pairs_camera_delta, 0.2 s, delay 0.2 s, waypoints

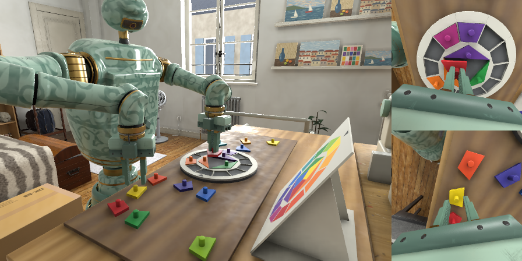R -163 132 635, 0 97 26, 100 -1 3, 32. L 63 63 833, 0 97 26, 77 17 -62, 11. Base. Camera 1143, -1 -96 -26

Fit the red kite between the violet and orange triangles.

R: position x=-1 y=+17 z=+3 rotation rx=+0.0 ry=+0.1 rz=-0.1 | L: position x=+1 y=+17 z=+4 rotation rx=+0.0 ry=+0.4 rz=+0.1 grip=-11 | base forward=+0 left=+0 turn_left=+0.0
